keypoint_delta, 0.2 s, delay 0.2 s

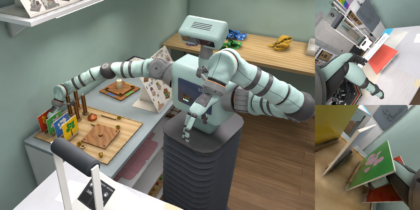R -574 1001 1299, -4 100 -3, -54 -4 -84, 6, tips 13 30 104, 20 48 105, 4 49 105. L 111 524 666, 0 100 0, 66 0 75, 81, tips 13 10 103, 18 -89 104, 3 -90 105. Base. Camera 1036, 0 55 83, 100 0 0

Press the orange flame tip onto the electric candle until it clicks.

R500455500498500494504501504t502518493i499491497m500491495 L500500500 B500500500
